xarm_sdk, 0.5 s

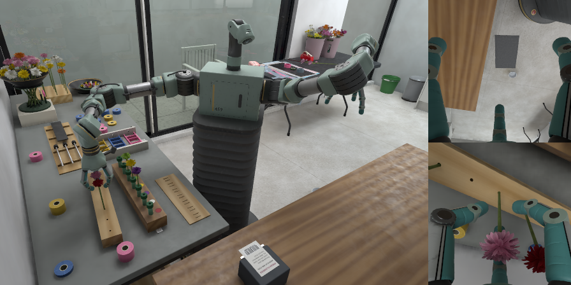R 500 -439 131, 0 0 -100, 82 58 0, 39, tips 0 -26 147, 25 14 147, -24 14 147. L 47 503 406, 0 0 -100, 0 -100 0, 142, tips 0 82 147, 71 -41 147, -71 -41 147. Base. Camera 1271 154 858, -85 -15 -51, -20 98 4
right.set_servo_cartesian([500.4, -439.3, 131.3, -180.0, 0.2, 125.3])
right.set_gripper_position(232)
right.move_thumb(0.0, -26.3, 146.6)
right.move_index(24.6, 14.0, 146.5)
right.move_middle(-23.8, 13.7, 146.7)
left.set_servo_cartesian([47.2, 502.6, 405.7, 179.9, 0.1, 0.0])
left.set_gripper_position(850)
left.move_thumb(0.0, 82.0, 146.6)
left.move_index(71.1, -41.0, 146.5)
left.move_middle(-71.1, -41.0, 146.5)
base.move(0.0, 0.0, 0.0)

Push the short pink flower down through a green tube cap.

right.set_servo_cartesian([500.1, -439.8, 130.9, -180.0, 0.2, 125.3])
right.set_gripper_position(129)
right.move_thumb(0.0, -16.7, 146.6)
right.move_index(17.3, 10.3, 146.5)
right.move_middle(-15.1, 9.4, 146.7)
left.set_servo_cartesian([47.5, 502.4, 405.7, 179.9, 0.1, 0.0])
base.move(-0.1, 0.1, 0.0)
